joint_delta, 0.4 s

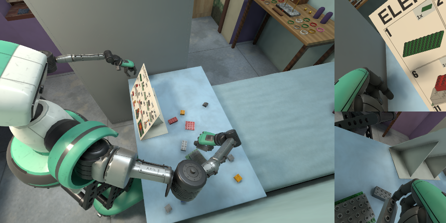R joints 62 72 -85 61 128 -81 -122, 383 -481 841, 1 0 -100, -15 99 0, 38, tips 15 11 124, 15 83 125, 6 45 63, -10 43 56, -22 42 50. L joints 75 45 -92 76 76 -36 8, 606 200 868, 0 0 -100, -88 47 0, 14, tips 15 -27 124, 15 -67 125, 7 -43 74, -10 -40 66, -21 -39 60. Torso joints 314. Base. Camera 39 -489 1697, 44 30 -85, 53 -85 -3

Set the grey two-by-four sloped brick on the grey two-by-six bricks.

R538440444487384390277485t501524496i502476496m500500500r500500500l501499501 L499500500500500500500499t500500500i500500500m500500500r500500499l500500500 B500500500
